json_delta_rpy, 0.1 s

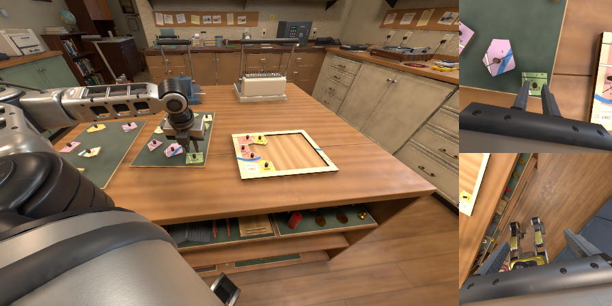R 306 -153 331, 0 0 -100, 0 -100 0, 110. L 349 407 60, 21 15 -96, 58 -82 0, 24. Base. Head 38 41. Camera 106 52 398, 59 47 -66, 62 -78 0

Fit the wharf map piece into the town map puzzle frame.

{"left": {"position": {"x": -0.8, "y": -0.6, "z": -5.1}, "rotation": {"roll": -0.3, "pitch": 0.4, "yaw": -0.5}}}
